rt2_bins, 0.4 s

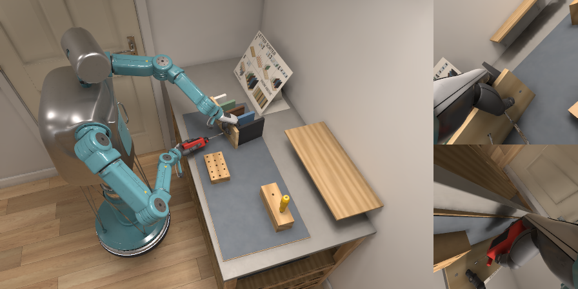R 451 -46 67, 97 25 -3, -23 83 -50, 36, tips 11 20 124, 22 70 125, 4 72 126. L 626 -31 90, 6 1 -100, -100 6 -6, 7, tips 21 -44 121, 21 -68 128, 3 -64 126. Base. Camera 302 -980 1219, 16 61 -78, 97 -26 0

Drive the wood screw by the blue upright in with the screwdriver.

0 133 129 129 128 128 128 200 128 128 128 128 128 128 128 128 128 128 128 128 128 129 129 255 128 127 127 128 129 127 128 128 128 128 128 128
